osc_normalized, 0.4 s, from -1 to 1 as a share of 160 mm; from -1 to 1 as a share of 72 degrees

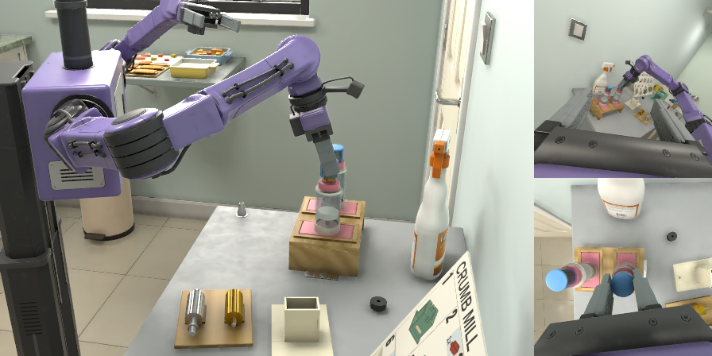R 540 -318 212, 32 -5 -95, -15 -99 0, 34. L 367 146 403, 45 -89 -7, -86 -46 21, 94. Base. Camera 264 -1373 662, 13 91 -40, 99 -15 0

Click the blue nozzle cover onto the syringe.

[0.000, 0.000, -0.011, -0.002, 0.003, 0.000, 0.42, 0.000, 0.000, 0.000, 0.000, 0.000, 0.000, -1.00, 0.000, 0.000, 0.000]
